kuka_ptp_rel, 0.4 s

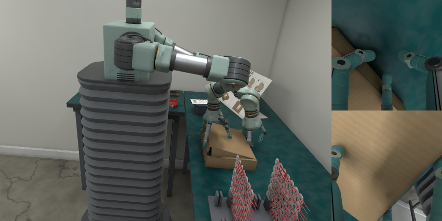R joints 88 8 -122 105 -129 72 85, 422 -9 78, 11 0 -99, -99 1 -11, 142, tips 0 -84 146, 70 42 147, -70 43 147. L joints 71 5 -98 53 -133 72 35, 640 34 44, 26 0 -96, 96 -1 26, 46, tips 0 31 147, 27 -16 146, -27 -15 147. Torso joints 468. Base. Camera 193 -1054 661, -1 91 -41, 100 4 7

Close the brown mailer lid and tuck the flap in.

R: PTP_REL {A1 -1.02, A2 0.42, A3 2.11, A4 -6.25, A5 12.32, A6 0.69, A7 -12.62}
R: GRIP(135.4)
R: SET_thumb({thumb_x 0.0, thumb_y 1.0, thumb_z 0.1})
R: SET_index({index_x 0.6, index_y -1.0, index_z -0.5})
R: SET_middle({middle_x -0.9, middle_y -1.2, middle_z 0.1})
L: PTP_REL {A1 -0.10, A2 -0.60, A3 0.25, A4 -1.80, A5 0.64, A6 -0.33, A7 -1.24}
L: GRIP(51.9)
